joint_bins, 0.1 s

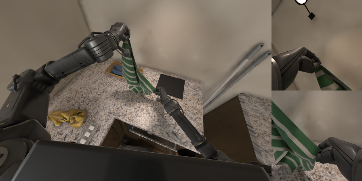R joints 5 28 -33 109 -7 -33 86, 523 -86 1053, 42 63 -65, 90 -35 25, 0, tips 9 47 99, 19 42 104, 3 51 106, -10 41 102, -23 43 92. L joints 71 45 -60 125 13 -67 66, 581 94 1398, 72 -19 -67, -66 12 -74, 0, tips 13 -44 101, 19 -47 105, 3 -46 105, -10 -41 102, -23 -43 92. Torso joints 945. Base. Head 6 54. Camera 126 7 1605, 58 6 -81, 10 -100 0

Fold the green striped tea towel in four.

131 135 128 134 131 123 124 0 128 128 128 128 128 128 128 128 128 128 128 128 128 128 128 125 134 130 128 130 134 128 0 128 128 128 128 128 128 128 128 128 128 128 128 128 128 128 128 128 128 128 128 128
